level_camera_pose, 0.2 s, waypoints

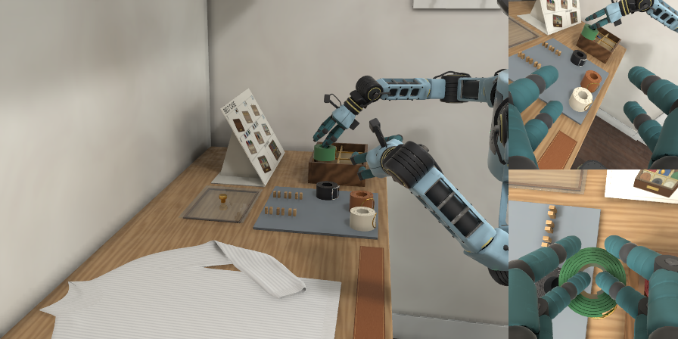R 214 456 1745, -65 76 4, 8 2 100, 19, tips 19 -18 131, 19 17 131, -19 10 129, -19 -10 129. L 269 350 1201, -7 20 98, 90 -41 15, 59, tips 19 38 131, 19 -38 131, -19 -38 131, -19 38 131. Base. Camera 629, 0 30 95, 100 0 0
R554614686435576504508502600019t500500500i500500500m500500500r500500500 L567587550493520598590459515059t500500500i500500500m500500500r500500500 B500500500

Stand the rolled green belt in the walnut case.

R558614707436576511519502598019m500552501r500449501 L567587550493520598590459515060r500501500
